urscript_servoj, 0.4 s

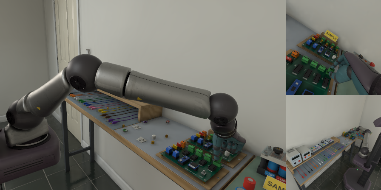R joints 69 59 28 45 13 60 -59, 517 -513 51, 6 10 -99, 100 -4 5, 0, tips 15 36 124, 17 57 125, 7 45 63, -10 42 56, -22 42 51. Torso joints 536. Base. Camera -24 -720 375, 65 72 -24, 75 -66 6
servoj([1.2098, 1.0318, 0.4963, 0.7853, 0.2273, 1.0427, -1.0294])
rq_move(255)
set_thumb([0.015, 0.036, 0.124])
set_index([0.017, 0.057, 0.125])
set_middle([0.007, 0.045, 0.063])
set_ring([-0.010, 0.042, 0.056])
set_little([-0.022, 0.042, 0.051])
set_torso([0.536])
set_base([0.000, 0.000, 0.0000])

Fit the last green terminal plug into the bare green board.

servoj([1.2001, 1.0828, 0.4962, 0.6931, 0.2399, 1.1339, -0.9929])
rq_move(254)
set_thumb([0.019, 0.063, 0.112])
set_index([0.021, 0.030, 0.112])
set_base([0.000, 0.000, -0.0001])
